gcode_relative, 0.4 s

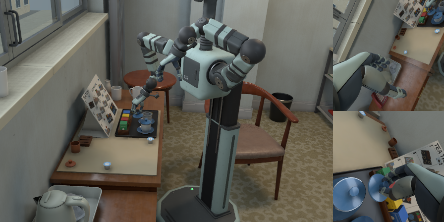R 213 -431 764, 0 1 -100, 100 1 0, 9, tips 12 29 104, 20 51 105, 5 50 106, -9 36 47. L 332 157 1201, -12 13 -98, -64 75 17, 70, tips 13 2 105, 17 -81 105, 3 -81 105, -11 -81 102. Base. Camera 1013 1327 1678, -45 -79 -42, -88 48 4

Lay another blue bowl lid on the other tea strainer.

T1 G91 G1 X-71.9 Y-46.1 Z-8.5 A0.0 B0.0 C0.0 S0.0
T1 M100 (thumb) -0.2 -0.1 0.1
T1 M100 (index) -0.6 -0.1 0.1
T1 M100 (middle) 0.2 -1.0 -0.9
T2 G91 G1 X0.5 Y0.0 Z-0.1 A0.0 B0.0 C0.0 S70.6
